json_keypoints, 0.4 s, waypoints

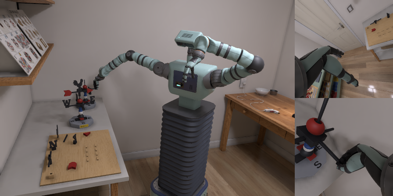R 176 -855 155, 7 -3 -100, -13 -99 2, 11, tips 12 26 105, 17 49 105, 4 50 105. L 422 199 501, 0 0 -100, -100 0 0, 81, tips 13 10 103, 18 -89 104, 3 -90 105. Base. Camera 1470 737 807, -74 -57 -34, -62 78 4
{"right": {"points": [168.0, -852.1, 274.7, 178.0, -840.1, 154.7, 173.8, -870.6, 155.3], "thumb": [12.1, 26.4, 104.6], "index": [16.7, 49.5, 105.3], "middle": [3.9, 50.3, 105.2]}, "left": {"points": [422.2, 199.2, 621.4, 371.4, 199.1, 501.6, 472.0, 199.3, 501.2], "thumb": [12.7, 10.3, 103.3], "index": [17.8, -89.0, 104.3], "middle": [3.4, -89.5, 105.2]}, "base": [0.0, 0.0, 0.000]}

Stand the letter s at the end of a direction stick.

{"right": {"points": [169.8, -852.4, 273.9, 179.1, -845.7, 154.0, 176.4, -865.5, 154.3], "thumb": [14.4, 44.3, 98.4], "index": [16.6, 37.8, 100.7], "middle": [4.0, 44.5, 102.9]}, "left": {"points": [422.0, 198.9, 621.5, 371.3, 198.8, 501.7, 471.9, 198.9, 501.3]}, "base": [-0.1, 0.0, 0.000]}
